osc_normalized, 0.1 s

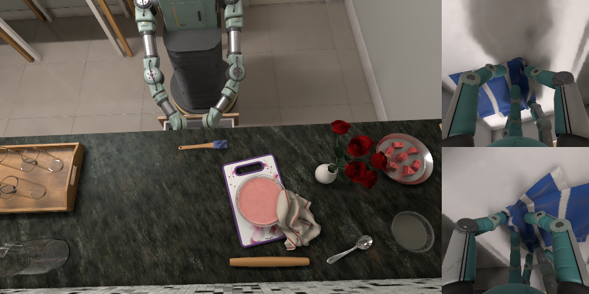R 644 -57 510, 15 11 -98, -58 81 1, 35, tips 0 -26 146, 22 13 147, -22 12 147. L 632 52 509, 17 -12 -98, 93 34 12, 35, tips 0 25 147, 22 -12 147, -22 -12 147. Base. Camera 1186 154 1899, -36 -2 -93, 4 100 -4

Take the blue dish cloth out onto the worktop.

[0.002, 0.000, -0.008, 0.000, 0.000, 0.000, 0.50, 0.000, 0.000, 0.000, 0.000, 0.000, 0.000, 0.000, 0.000, 0.000, 0.000, 0.001, -0.009, 0.000, 0.000, 0.000, 0.50, 0.000, 0.000, 0.000, 0.000, 0.000, 0.000, 0.000, 0.000, 0.000, 0.000, 0.000, 0.000]
